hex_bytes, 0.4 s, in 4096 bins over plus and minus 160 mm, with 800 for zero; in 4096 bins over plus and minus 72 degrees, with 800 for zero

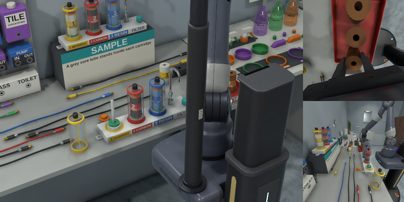R 198 1075 1628, 0 100 0, 77 0 -63, 40. Base. Camera 1949, -1 58 82, 100 2 0

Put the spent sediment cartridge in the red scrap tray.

8037F97DB7FE804800794800800800
